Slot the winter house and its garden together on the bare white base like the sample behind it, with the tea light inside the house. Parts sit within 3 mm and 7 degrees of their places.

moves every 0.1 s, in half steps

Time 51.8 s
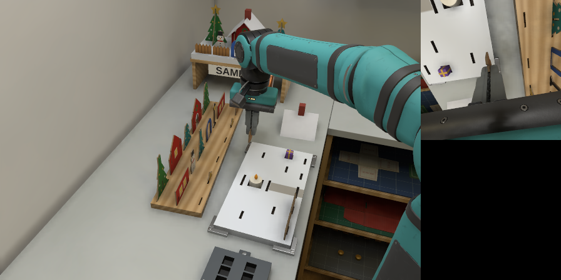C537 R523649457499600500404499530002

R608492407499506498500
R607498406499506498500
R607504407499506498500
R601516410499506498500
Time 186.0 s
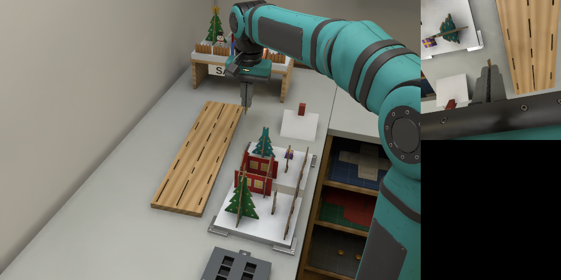C537 R520637473500600500405500531003

R555440392
R551460400499504498500
R539488423499504498500
R525514451
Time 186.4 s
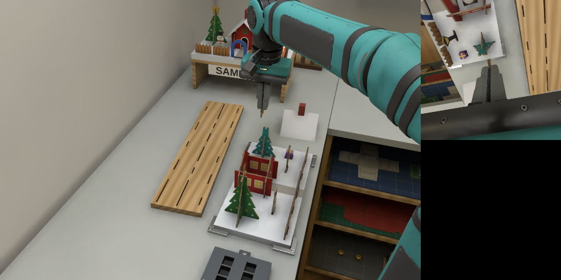C537 R528630457500600500406500534003

R512524474
R505520490500500500500
hold
R501500497
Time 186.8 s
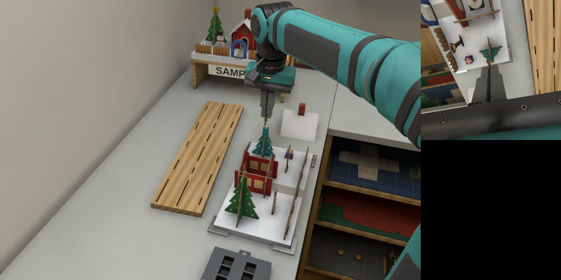C537 R530633454500600500406500535003

hold
hold
R502506499
R502514499
R502520499
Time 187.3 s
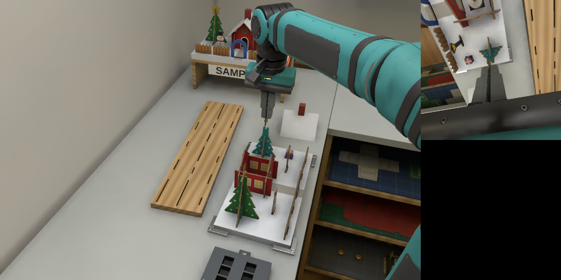C537 R530634455500600500406500535003

R501524497
R501524497
R501526497
R501524497
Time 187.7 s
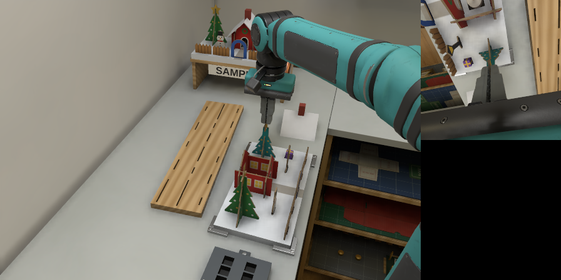C537 R530638454500600500406500535003

R499522498
R499516498
hold
hold
